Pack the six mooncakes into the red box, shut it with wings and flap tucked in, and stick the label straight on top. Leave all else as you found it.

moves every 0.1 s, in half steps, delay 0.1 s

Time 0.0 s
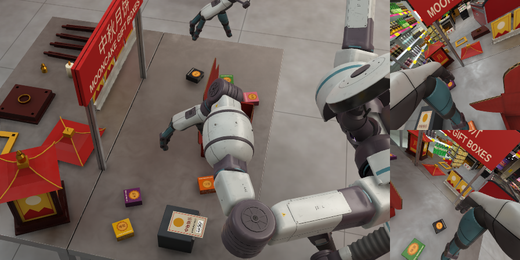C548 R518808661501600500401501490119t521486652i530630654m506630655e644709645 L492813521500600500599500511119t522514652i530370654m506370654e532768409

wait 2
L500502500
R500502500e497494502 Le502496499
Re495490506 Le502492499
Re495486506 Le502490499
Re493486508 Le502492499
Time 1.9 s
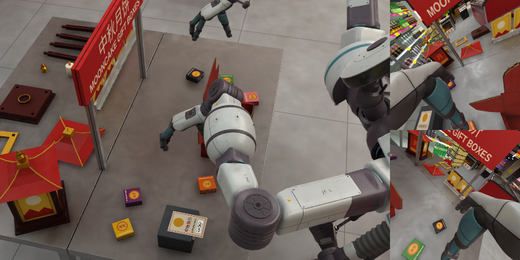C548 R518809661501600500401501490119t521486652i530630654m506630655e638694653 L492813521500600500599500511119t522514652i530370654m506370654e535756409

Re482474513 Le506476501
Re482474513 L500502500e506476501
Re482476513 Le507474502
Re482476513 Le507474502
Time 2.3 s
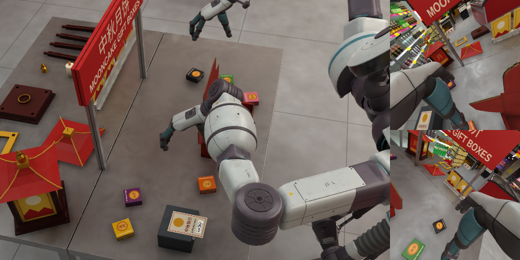C548 R518809661501600500401501490119t521486652i530630654m506630655e634688656 L492813521500600500599500511119t522514652i530370654m506370654e536751410

Re482476513 Le507474502
Re482476513 Le510472503
R500500500e482476513 L501498502e511470504
Re482478513 Le511468504
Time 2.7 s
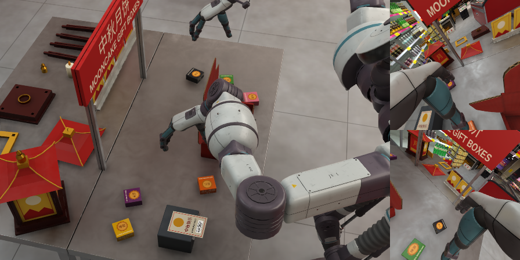C548 R518809661501600500401501490119t521486652i530630654m506630655e631683658 L492814521500600500599500511119t522514652i530370654m506370654e538745411

R500500500e486482511 L500500500e511472504
Re489486508 Le510478503
R499498498e492488506 L502498499e508484501
Re494488505 L500496500e507486502
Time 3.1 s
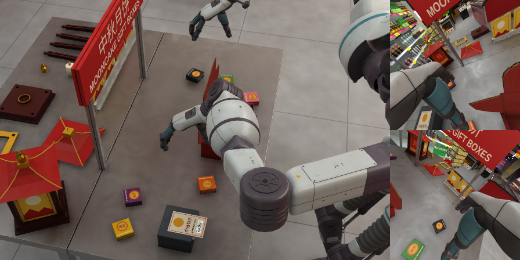C548 R518809661501600500401501490119t521486652i530630654m506630655e628679661 L492814521500600500599500511119t522514652i530370654m506370654e540739412

R500496500 Le506488501
L500496500
hold
L500496500
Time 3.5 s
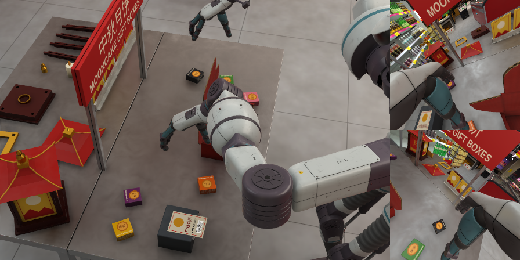C548 R518809661501600500401501490119t521486652i530630654m506630655e626678662 L492813521500600500599500511119t522514652i530370654m506370654e541737412

hold
hold
hold
hold
R500498500498500501500
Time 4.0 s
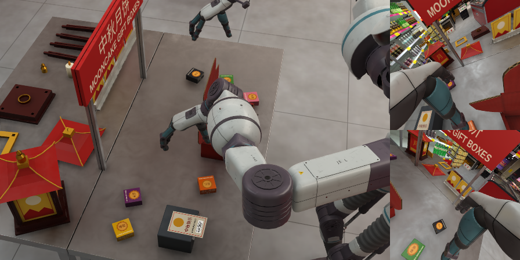C548 R518808661501600500401501490119t521486652i530630654m506630655e626678662 L492813521500600500599500511119t522514652i530370654m506370654e541737412

R500500500498500504500e506502505
R502502499498500507500e508504507
R503504500498500507500
R504510499496502508500
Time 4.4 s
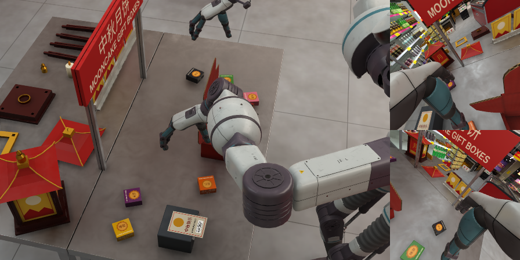C548 R518809661498600498401498490119t521486652i530630654m506630655e628678663 L492813521500600500599500511119t522514652i530370654m506370654e541736412

R504508499497502512500e525522514
R506510501497504512500
R506514501498504511500
R506520501498506511500
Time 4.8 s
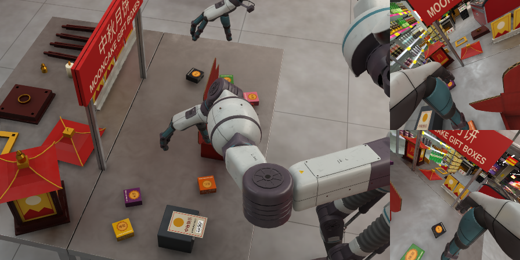C548 R518811661490599496401490492119t521486652i530630654m506630655e633683666 L492813521500600500599500511119t522514652i530370654m506370654e541736412

R508524501500506510500
R511528502502508509500e528540517
R513534498502508506500e526546518
R516544495502510503500e527552520
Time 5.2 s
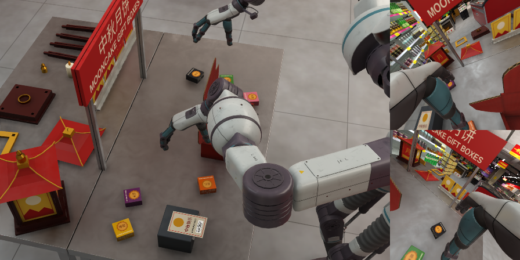C548 R520816661483598497402483497119t521486652i530630654m506630655e638690669 L492813521500600500599500511119t522514652i530370654m506370654e541736412

R520546493504508499500e522550519
R522546489504506495500e516544515
R522548483504504492500e512542513
R523550478503502490500e508542511
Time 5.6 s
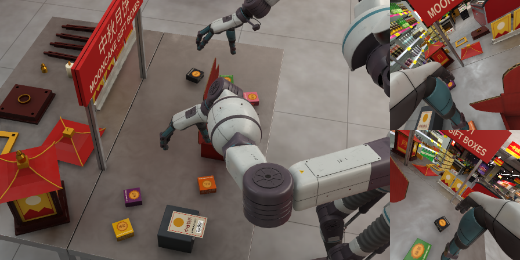C548 R524826659484599500401484502119t521486652i530630654m506630655e643701673 L492813521500600500599500511119t522514652i530370654m506370654e541736412

R524546475502500489500e504538509
R524542472500498487500e504534509
R526540471500498487500e500530507 L500500500
R521534472500498487500e499526506
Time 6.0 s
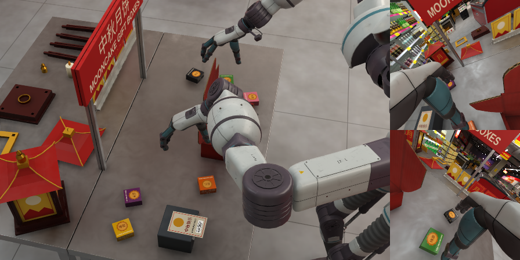C548 R529836653492600500400492501119t521486652i530630654m506630655e644710676 L492813521500600500599500511119t522514652i530370654m506370654e541736412

R520528473499496488500e498522504
R513520478498496491500e501516504
R511514484498496494500e500510503
R508510491499498496500
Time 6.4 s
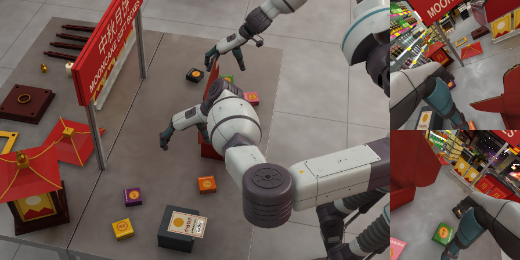C548 R533841648499600500400499499119t521486652i530630654m506630655e644714677 L492813521500600500599500511119t522514652i530370654m506370654e541736412

hold
hold
hold
hold
R496500498 L499500498
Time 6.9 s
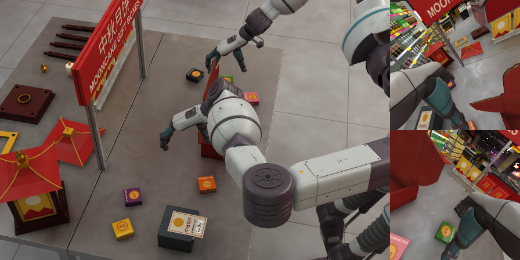C548 R534842648501600500400501499119t521486652i530630654m506630655e644715677 L492813521500600500599500511119t522514652i530370654m506370654e541736412

R492500493 L497500492 B499499498
R487500490500498500500 L493500488500498500500 B497499496
R482500486 L491500482 B496498495
R477498482500496500500 L489498476500496500500 B495497493
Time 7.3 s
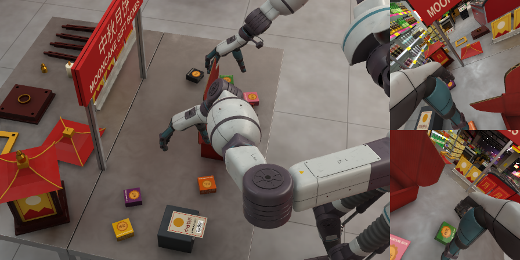C548 R534842647501600500400501499119t521486652i530630654m506630655e644716677 L492813521500600500599500511119t522514652i530370654m506370654e541736412

R469498476 L487498470500496500500 B493496491
R464500469500496500500 L484500465500496500500 B492496489
R459500466500494500500 L482500459500496500500e511494472 B491495488
R454500462500494500500 L478500454500494500500e512492469 B490495486
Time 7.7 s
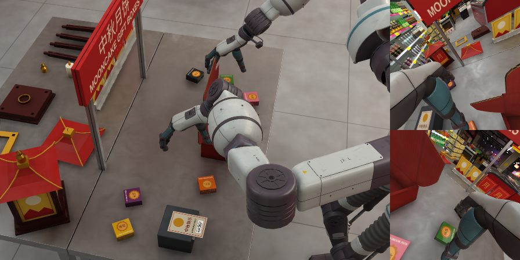C548 R534842647501600500400501499119t521486652i530630654m506630655e647721680 L492813521500600500599500511119t522514652i530370654m506370654e543737412

R449500458500494500500 L477500450500494500500e514496465 B488494485
R445498453500494503500 L477500445500492500500e516498461 B487494484
R443498450500494503500 L474498442500492500500e517496460 B487493483
R440498450500492500500 L473498440500492500500e519498458 B487493482
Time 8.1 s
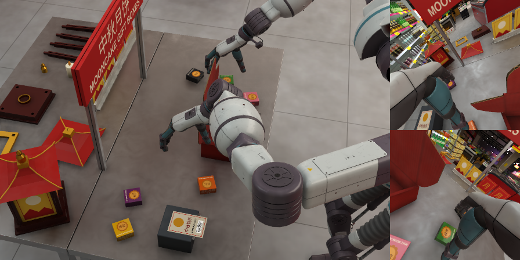C548 R533842647501600499400501498119t521486652i530630654m506630655e652730684 L492813520500600501599500511119t522514652i530370654m506370654e547736413

R436500448500492500500 L471502437500492500500e519500458 B486493481
R434500445500492500500 L468502434500492500500e521498457 B485493481
R435500443501492502500 L470502430498492501500e521498454 B485492480
R434496442501492502500 L471496432498492501500e521498457 B485492480
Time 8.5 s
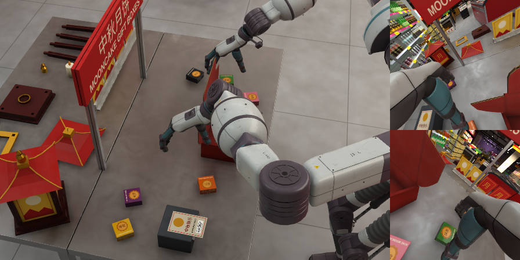C548 R533842647501600499400501498119t521486652i530630654m506630655e657742688 L492813520501600501599499511119t522514652i530370654m506370654e551735414

R435502443500492500500 L473500433500492500500e521500457 B485492480
R432500446500492500500 L468500434500492500500e521498457 B485492480
R435500446500492500500 L470502433500492500500e520498460 B485492481
R437500445501492502500 L472500436500492500500e518498461 B486493481
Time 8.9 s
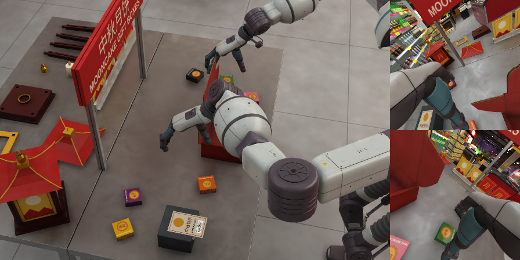C548 R533842647501600499400501498119t521486652i530630654m506630655e661755690 L492813520500600500599500511119t522514652i530370654m506370654e556735415

R439498448501492502500 L472498439500492500500e518498464 B486493482
R443500450500492500500 L474502442500492500500e518500467 B487493482
R444498455500494500500 L474498445500494500500e518498467 B488494484
R449502455500494500500 L476502448500494500500e516500468 B489494485
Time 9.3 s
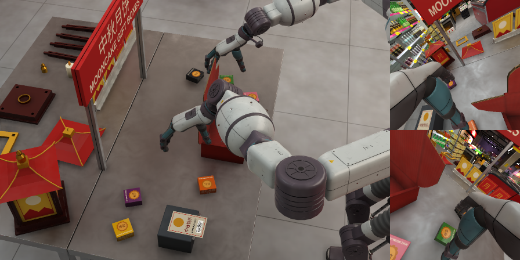C548 R533842647501600499400501497119t521486652i530630654m506630655e663765690 L492813520500600500599500512119t522514652i530370654m506370654e560735417

R454502459501494502500 L479502451500494500500e514502472 B489494486
R458498464501496502500 L481498457501494502500e512498479 B490495487
R463500470500496500500 L484498465 B492496489
R470502473500496500500 L486500468500496500500 B493497490
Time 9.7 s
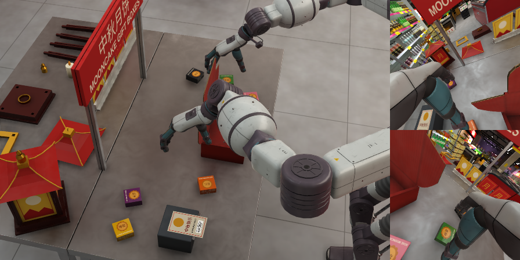C548 R533842646501600500400501498119t521486652i530630654m506630655e665771689 L493813520500600501599500512119t522514652i530370654m506370654e564735418

R473500478 L485500474 B494497492
R479500486500498500500 L488502481500498500500 B495497494
R486500488 L493500488498498501500 B497498496
R494500495 L497500492
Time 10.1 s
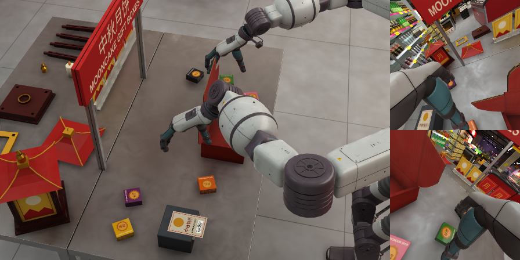C548 R533842647501600500400501498119t521486652i530630654m506630655e666774688 L493813520500600501599500511119t522514652i530370654m506370654e565735419

R496500498
hold
hold
hold
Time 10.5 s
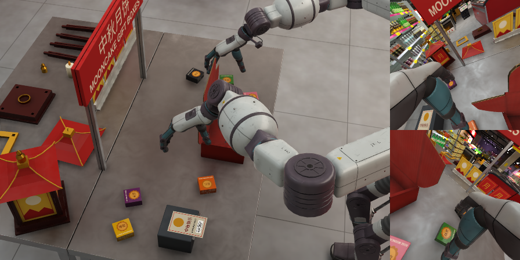C548 R533842646501600500400501498119t521486652i530630654m506630655e665774688 L492813519500600500599500512119t522514652i530370654m506370654e566735419

hold
R501502502t500501500i500499500m500499500 L508512497t500499500i500501500m500501500
R500504500t500504501i500496501m500495500 L516530491500498500500t500496501i500504501m500505500
R500508500t500508501i500493501m500492500 L528556481500496500500t500492501i500507501m500508500
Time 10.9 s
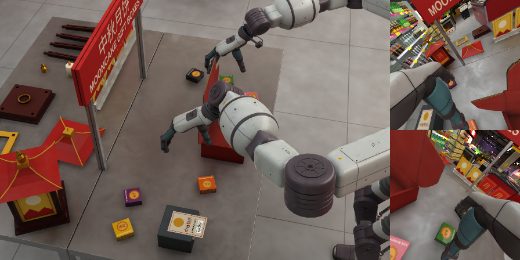C548 R533842647501600499400501498119t521487652i530628654m506630654e665774688 L493815519500600500599500512119t522513652i530372654m506370654e566735419

R500508500t500510501i500491501m500490500 L538574474500494500500t500490501i500509501m500510500e512532479
R501510502t500511500i500490500m500489500 L546586471500494500500t500489500i500510500m500511500e513534478
R501508502t500510500i500490500m500489500 L548586471500494500500t500490500i500510500m500511500e514536479
R500508503t500510500i500490500m500489500 L545578474500494500500t499490500i500510500m500511500e514536482
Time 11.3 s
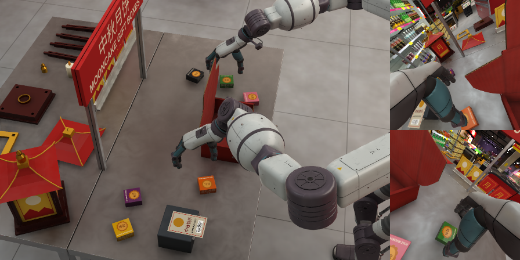C548 R533844647501600499400501498096t522500653i530616655m506617654e665775688 L502831514500600500599500516096t522500653i530384655m506383654e568742415

R500510503t500506500i500491500m500495500 L538568477500496500500t500494500i500509500m500505500e512532486
R501512502t500506500i500496500m500495500 L528550484500496500500t500494500i500504500m500505500e508524491
R500510500t499500500i500501500m500499500 L516530491t500501500i500499500m500501500
R501510502t500504500i500499500m500498500 L506514495t500496500i500501500m500502500
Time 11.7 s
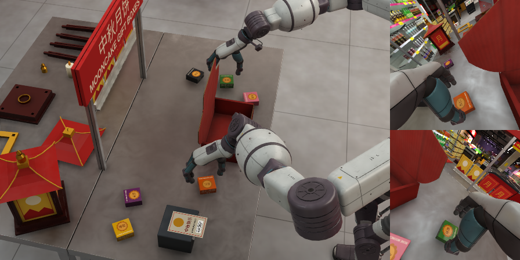C548 R533846647501600500400501498079t522508653i530607655m506608654e666775688 L509843509499600500598501519079t522492653i530393655m506392654e570749412

R501512502t500501500i500499500 Lt500499500i500501500
R501510502i500501500 Li500500499
R500510500t500505500i500498500m500497500 Lt500495500i500502500m500503500
R501510502501502502500t499500500i500501500m499500500 Lt499500500i500499500m499500500
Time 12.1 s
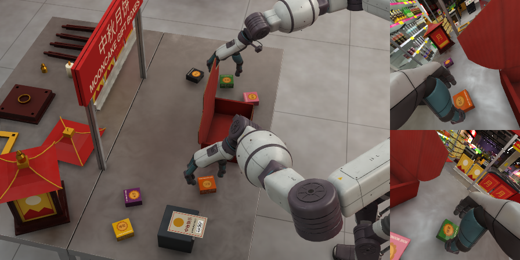C548 R533848647501600499400501498078t521510653i530608655m506607654e666776687 L509845509500600500598500519077t522491653i530393654m506393654e571750411

R501510502t500503500i500498500m500499500 Lt500496500i500503500m500501500
R501512502t500498500 Lt500501500i500501500
R501516502t500501500i500500499m500498500 Lt500501500
R500528500t500504500i500497500m500495500
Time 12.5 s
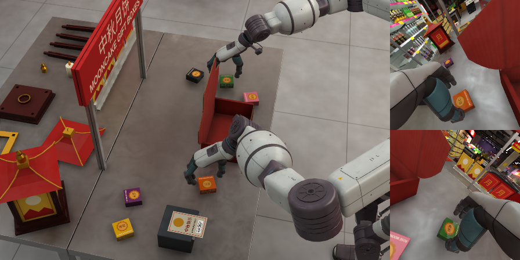C548 R534851648500600500400500499074t521511653i530606655m506606655e666777687 L509844509500600500598500519073t521488653i530395655m506394654e571750411

R498538501t500508500i500494500m500492500
R500532500t500511500i500490500m500490500
R501516502t500510500i500489500m500489500
R500504500t500497500i500495500m500495500
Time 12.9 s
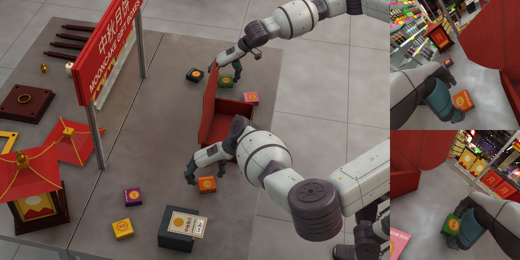C548 R534857648500600500400500499057t521520653i530598655m506597655e666780686 L509845509500600500598500519075t521489653i530394655m506394654e571750411

Rt500498500i501500500m500499500
Rt500503499i500499499
Rt501508499i500496499m500498499
R498498501t501510499i500495500m500497499
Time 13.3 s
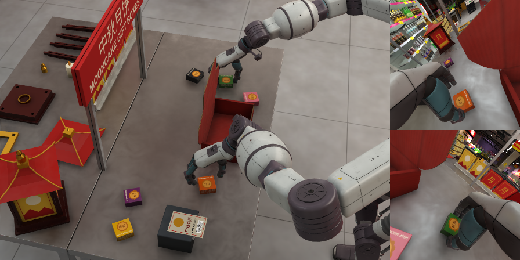C548 R534858648500600500400500499056t521519653i530595654m506595655e666780686 L510845509500600500598500519075t521489653i530394655m506394654e571750411

R500492500t500508499i500495500
R502472499t500509499i500494499m500495499
R501452494i500493499
R507440480500502500500
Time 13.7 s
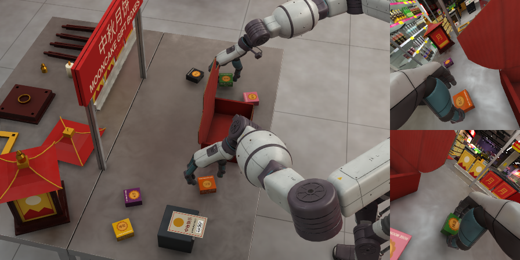C548 R534854648500600500400500499053t521520653i530594654m506594654e666779686 L509845509500600500598500519075t521489653i530394655m506394654e571750411

R516442458500506500500
R527446432500508500500e502488506
R534448415499510498500
R536450408499510498500
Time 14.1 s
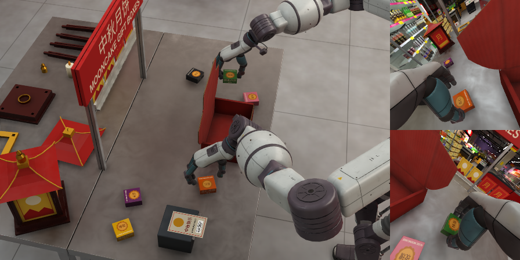C548 R538842637500600500400500503053t521520653i530594654m506594654e667776688 L509845509500600500598500519075t521489653i530394655m506394654e571750411

R531452404500510500500
R520462400500510500500
R508474397499512498500e444528472
R493486393500512497500e426536461
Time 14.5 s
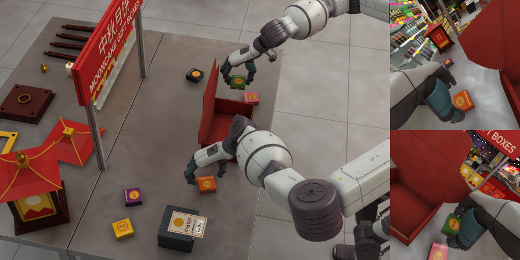C548 R544833616499600499401500511053t521520653i530594654m506594654e663779686 L510844509500600500598500519075t521489653i530394655m506394654e571750411

R481496392502510499500e417544449
R479500396500510500500e418546444
R481500407500508500500e427538445
R487500432500506500500e445526456
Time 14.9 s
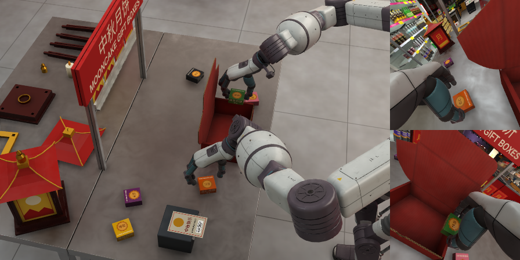C548 R540832594500600499402500520053t521520653i530594654m506594654e647787676 L509845509500600500598500519075t521489653i530394655m506394654e571750411

R493498458500504500500
R498500481
hold
hold
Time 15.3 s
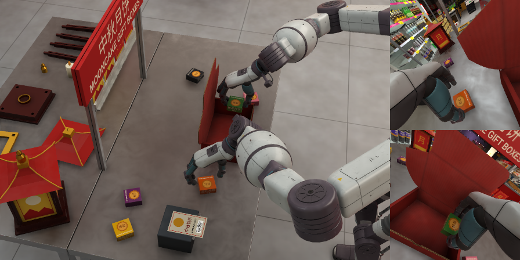C548 R539832586500600500402500522053t521520653i530594654m506594654e639791669 L509845509500600500598500519075t521489653i530394655m506394654e571750411

hold
R494512502 L500510500
R490528503 L501522502500502500500t500499500i500502500m500502500
R490554503 L501540502t500495500i500505500m500505500e498512507
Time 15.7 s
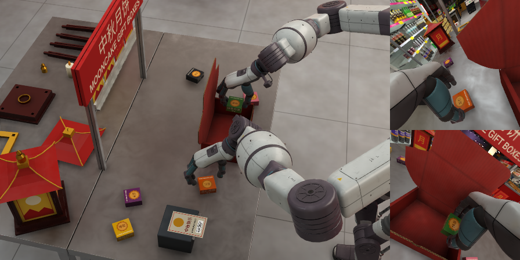C548 R538833586500600499402500522053t521520653i530594654m506594654e639792669 L510846509500600500598500519074t521489653i530394655m506394654e571750411

R490572503 L500548500500502500500t500492500i500508500m500508500
R494582502 L501544502t500489500i500510500m500510500
R498580501t500507500i500496500m500497500e513526490 L501534502t500495500i500506500m500506500
R502564499t500502500i500499500m500499500 L500518500t500498500i500502500m500501500
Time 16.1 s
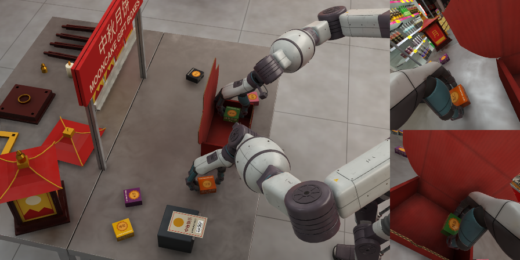C548 R537849587501600499402501522053t521520653i530594654m506594654e641797667 L510855509500600500598500518056t521481653i530404655m506403655e570754413

R502542499t500499500i500501500m500501500 Lt500495499i500502499m500500499
R500522500 L500500500t501492499i500504499m500501499
Ri500501500m500501500
R500498500t500499500i500501500m500501500 Lt501492499i500507500m500504500
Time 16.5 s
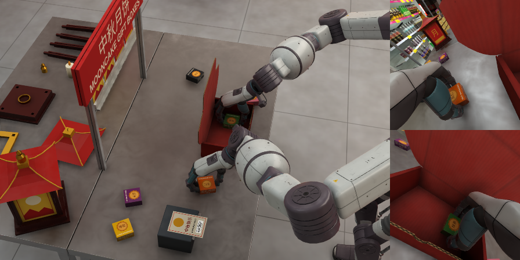C548 R537857587500600499402500522057t521518653i530595654m506595655e643800666 L510856509500600500598500518054t521479653i530404654m506404654e570755414

R502488499t500497500i500503500m500503500 L500498500t500492499
R502458499t500495500i500505500m500506500 L500492500m500504500
R501430502t500499500i500501500m500502500 L500482500
R504410505500498500500t500498500i500503500m500504500e486462518 L502462503
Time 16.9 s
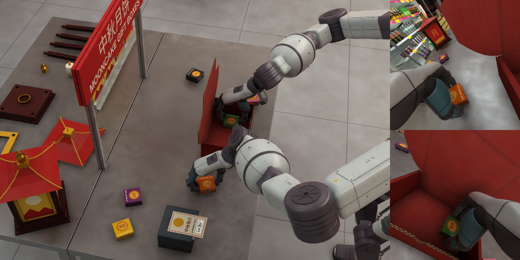C548 R537851587500600499402500522064t521515653i530599655m505599655e643799666 L510856509500600500598500518053t521479653i530405655m506405654e570755413

R512412509502494499500t500495500i500506500m500506500e492456523 L508444507500502500500e501470492
R525432526502490499500e516456535 L522432519500508500500e501464492
R536460548499486498500 L537430532500514500500e499464496
R545490571499482498500 L549434546500518500500e496470501
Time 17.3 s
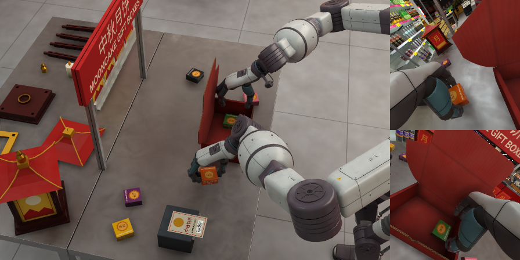C548 R540835590500600500401500517073t521511653i530604655m505605655e642791671 L513843512499600500599500514053t521479653i530405655m506405654e571750412

R551508585499480498500 L550434557500520500500e492474509
R553524591499478498500 L548452571499522498500e482482529
R549528589498478501500 L539468583499522498500e472486546
R541538579500478500500 L533486595499522498500e467496562
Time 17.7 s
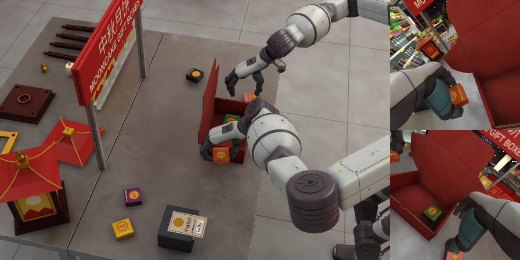C548 R551837608500600500400500501075t521510653i530605655m505605655e661781684 L523831525499600500600501499053t521479653i530405655m506405654e569744414

R535544564499482498500 L527496600500522500500e465502571
R522536543499488498500 L522498596500520500500e468502571
R514530522499492498500 L522502583502518499500e473504565
R504512509 L515498561502512499500
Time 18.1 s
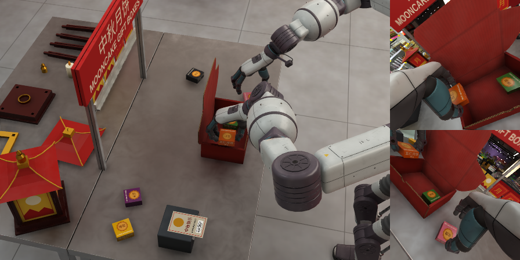C548 R557845620501600500401501490075t521510653i530605655m505605655e675774690 L529831546500600499599500484053t521479653i530405655m506405654e561744428

R501504502 L509500536500508500500
L504498515
hold
R500500500 L500500500
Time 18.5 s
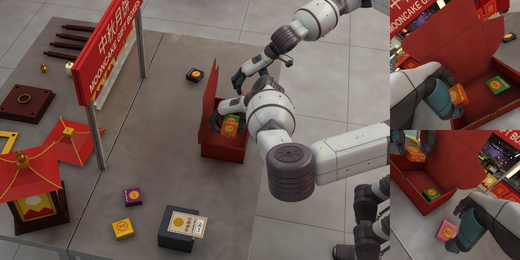C548 R558846620501600499401501489075t521510653i530605655m505605655e676774691 L530830553499600499598500479053t521479653i530405655m506405654e559745436

hold
R500502500 L500502500
R500510500 L496512501
R500522500t500503500i499498500m500498500 L490528500
R502538499500502500500t500507500i499494500m500495500 L488554501e500528507
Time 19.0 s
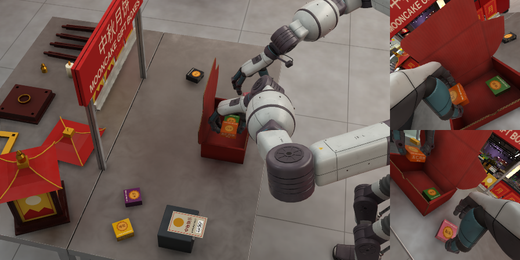C548 R558847620501600499401501489075t521510653i530605655m505605655e676774690 L530831553499600500598501479053t521479653i530405655m506405654e559745436

R500548500t500510500i500491500m500491500 L491574502e501538512
R500546500t500511500i500490500m500490500 L495582504e501544514
R500532500t501500500i500499500m500499500 L498580501t501494499i500505499e503544510
R502516499t501503500i500498500m500500499 L500562500t500498500i500502500m500501500e503536508
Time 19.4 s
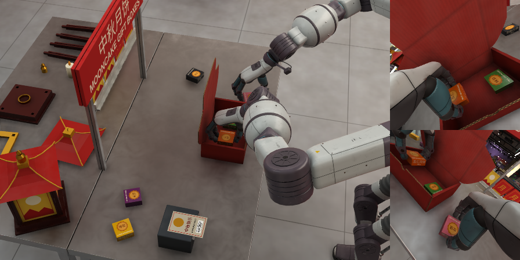C548 R558855620501600499401501490057t521519653i530596655m505597655e676778689 L528846553500600499598500479053t521479653i530405655m506405654e559753438

Rt501506499i500496499m500499499 L500540500t500501500i500499500m500499500e504524505
Rt500509499i500493499m500496499 L502522499e501512502
R500500500 Li500499500m500499500
Rt500508499i500494500m500496500 L500496500t500501500i500499500m500499500
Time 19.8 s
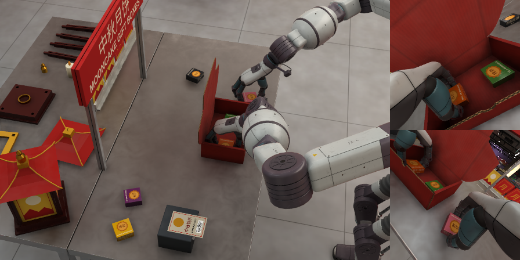C548 R558857620501600499401501490054t522521653i530595654m505596654e676779689 L528855553500600500598500479056t521481653i530404655m506404655e559758440

R500498500i500494500 L500484500t500503500i500497500m500496500
R500490500t501509499 L500456500t500505500i500494500m500495500
R500478500i500494499 L502428499t500501500i500498500m500499500e498458487
R498456497501502502500 L504408495t500503500i500497500m500498500e498444481
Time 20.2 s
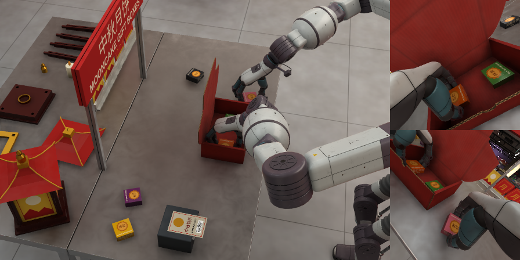C548 R558857620501600499401501490054t521521653i530595655m505595654e676779689 L528852553500600500598500479062t521483653i530401655m506400655e559757439

R494438489500504500500 L505410484t500505500i500495500m500495500e502446473
R488424474500508500500 L504430462500498500500m500494500e511458457
R478420461500514500500 L501454437500494500500e521470437
R468428444500518500500 L494476415502492499500e531480422
